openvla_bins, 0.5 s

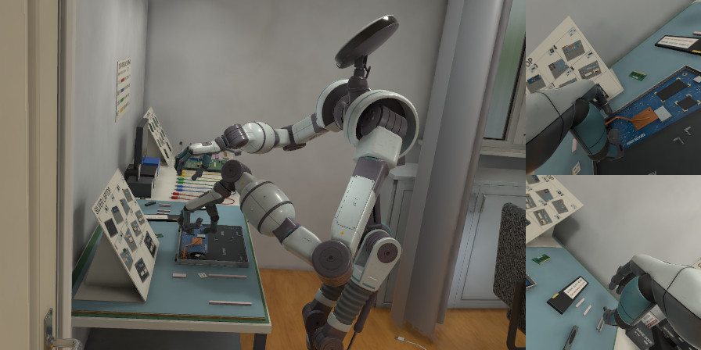R -308 -7 2167, -50 84 21, -81 -37 -46, 46, tips 21 25 153, 34 91 155, 9 92 155. L -223 202 1807, -8 98 20, 99 6 13, 21, tips 24 -29 133, 25 -86 135, 9 -55 92. Base. Camera 751, 11 -96 -25

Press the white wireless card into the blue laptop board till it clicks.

128 128 128 128 128 128 99 128 128 128 128 128 128 128 128 128 144 131 77 128 97 178 24 128 124 127 129 132 127 128 128 127 128 128 128
